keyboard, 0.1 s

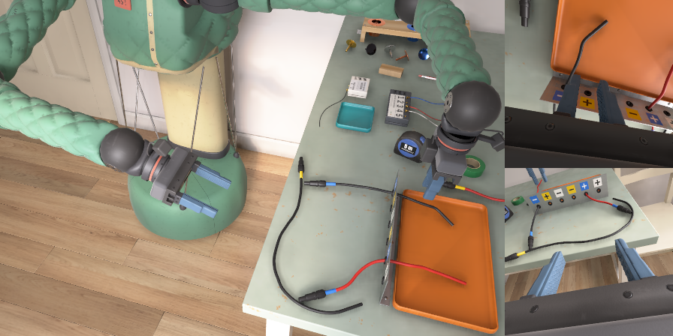R -73 658 615, 89 37 -27, -29 0 -96, 70. L 359 664 642, -8 100 2, -23 1 -97, 25. Camera 761, 0 69 73, 100 1 0

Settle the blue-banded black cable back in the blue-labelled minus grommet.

L> d1 f12 w5 e2 j1 x4
